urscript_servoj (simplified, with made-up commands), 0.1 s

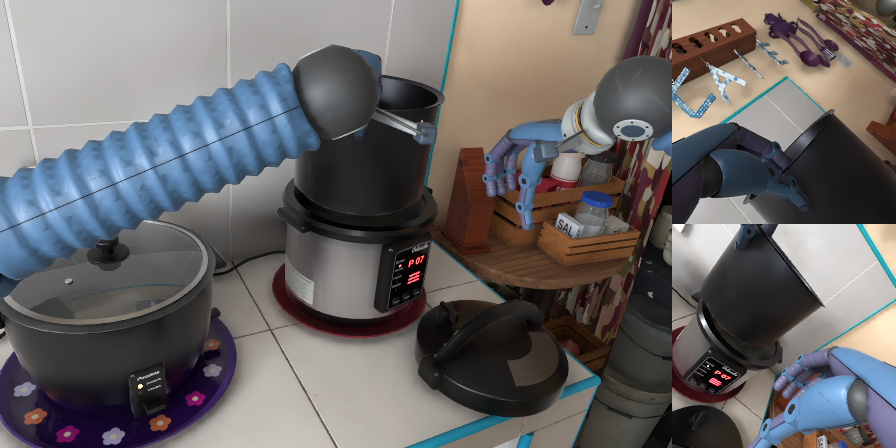R joints 146 50 -100 115 -94 77 -124, 651 -192 1254, 20 -3 -98, 97 15 19, 63, tips 15 2 143, 23 80 142, 6 80 142, -10 81 137. L joints 122 38 -72 111 53 -68 60, 733 20 1342, 62 -22 -75, -70 27 -66, 2, tips 15 -29 144, 24 -46 142, 7 -47 142, -10 -52 138. Torso joints 234. Camera 40 225 1565, 85 -22 -47, -21 -97 8
right: servoj([2.5416, 0.8809, -1.7380, 1.9995, -1.6338, 1.3477, -2.1630])
right: rq_move(118)
right: set_thumb([0.015, 0.002, 0.143])
right: set_index([0.023, 0.080, 0.142])
right: set_middle([0.006, 0.080, 0.142])
right: set_ring([-0.010, 0.081, 0.137])
left: servoj([2.1243, 0.6606, -1.2629, 1.9298, 0.9195, -1.1918, 1.0529])
left: rq_move(250)
left: set_thumb([0.015, -0.029, 0.144])
left: set_index([0.024, -0.046, 0.142])
left: set_middle([0.007, -0.047, 0.142])
left: set_ring([-0.010, -0.052, 0.138])
set_torso([0.234])

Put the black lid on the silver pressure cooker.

right: servoj([2.4940, 0.9435, -1.7618, 2.0781, -1.6809, 1.2803, -2.1770])
right: rq_move(117)
right: set_thumb([0.015, 0.001, 0.143])
left: servoj([2.1241, 0.5930, -1.2931, 1.8748, 0.8232, -1.2298, 1.1094])
left: rq_move(255)
left: set_thumb([0.022, -0.076, 0.134])
left: set_index([0.017, -0.023, 0.129])
left: set_middle([0.005, -0.035, 0.135])
left: set_ring([-0.010, -0.047, 0.135])
